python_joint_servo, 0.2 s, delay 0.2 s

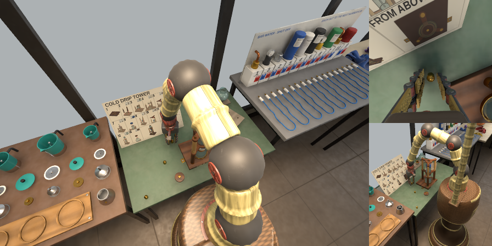R joints -3 25 42 89 0 24 25, 556 31 22, 0 0 -100, -37 -93 0, 33. Torso joints 241. Base. Head -23 55. Camera 45 164 961, 53 -22 -82, -39 -92 0
arm.servo_j([-0.060, 0.438, 0.731, 1.554, -0.006, 0.415, 0.445])
arm.gripper.move(0.033)
torso.move(0.241)
base.move(0.000, 0.000, 0.000)
head.move(-0.398, 0.957)

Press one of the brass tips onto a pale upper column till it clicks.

arm.servo_j([-0.056, 0.435, 0.732, 1.557, 0.009, 0.412, 0.427])
arm.gripper.move(0.000)
